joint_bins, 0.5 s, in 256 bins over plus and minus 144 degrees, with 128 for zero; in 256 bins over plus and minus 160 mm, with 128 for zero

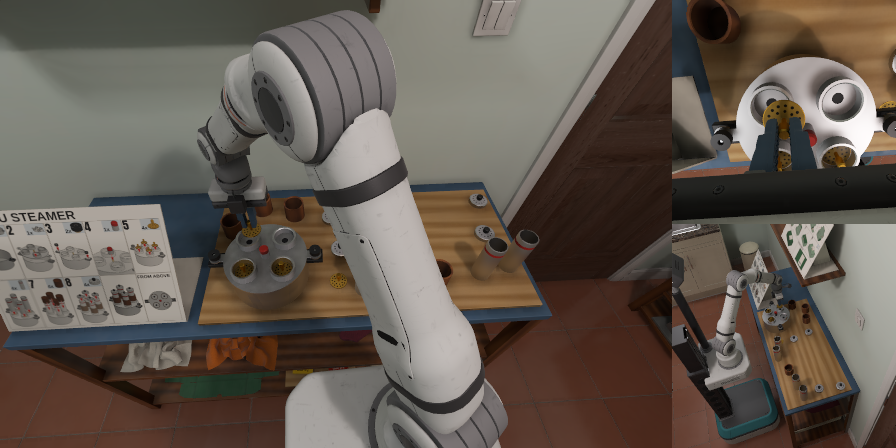R joints -34 30 102 0 49 37, 501 299 186, 0 -1 -100, -4 -100 1, 10. Torso joints 506. Base. Camera 1 143 753, 64 -6 -77, -10 -100 0

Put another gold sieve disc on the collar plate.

127 129 127 128 127 129 1 128 128 128 128
